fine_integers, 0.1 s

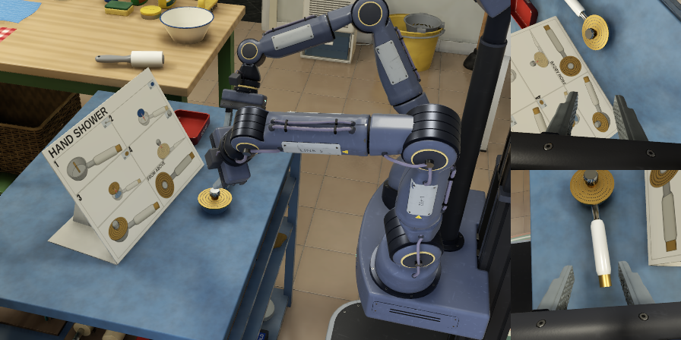R 528 -88 98, 1 56 -83, 100 -4 -1, 53. L 482 234 222, 45 -40 -80, -45 67 -59, 42. Base. Camera 131 1280 1030, 20 -78 -59, -97 -25 1
52761,-8755,9814,-19294,-18403,-5732,5251,48243,23425,22164,-8531,25767,-7891,4200,0,0,0

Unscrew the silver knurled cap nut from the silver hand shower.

53664,-6932,7954,-18960,-19151,-5474,5251,49066,21853,20923,-2614,26961,-6244,4200,3,3,0
